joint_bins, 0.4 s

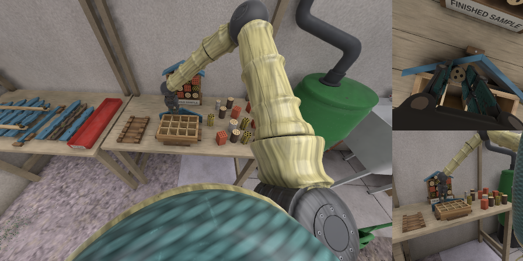R joints 118 23 31 94 -82 -44 92, 855 -218 100, 26 -15 -95, -51 -86 0, 31. Torso joints 711. Head -26 49. Camera 120 -34 736, 58 -29 -76, -44 -90 0

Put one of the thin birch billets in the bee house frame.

128 128 128 128 128 128 128 105 128 128 128
